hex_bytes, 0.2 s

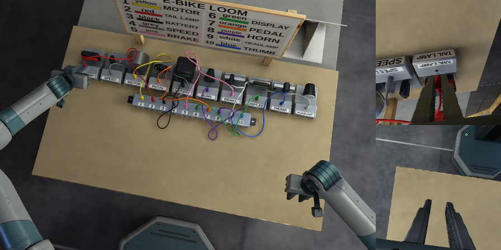R 344 1275 43, -3 98 -17, -98 0 19, 28. L -429 1420 558, 12 79 60, -98 0 19, 12. Base. Camera 2308, -1 98 22, 100 1 0

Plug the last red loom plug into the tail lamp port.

800800800800800800C8D7FE7F3807800800800FF2800800800
